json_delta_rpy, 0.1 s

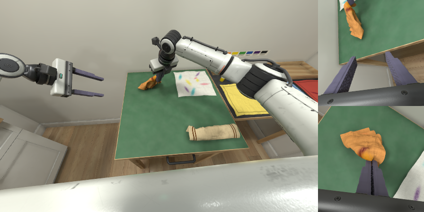R 633 -53 905, 34 15 -93, 40 -92 0, 2. L 542 239 959, 38 -57 -73, -88 2 -48, 69. Base. Head -6 54. Camera 142 -7 1322, 58 -6 -81, -10 -100 0

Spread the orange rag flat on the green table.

{"right": {"position": {"x": -2.8, "y": 2.5, "z": 18.2}, "rotation": {"roll": 1.2, "pitch": -2.9, "yaw": 1.3}, "grip": 0.03}}
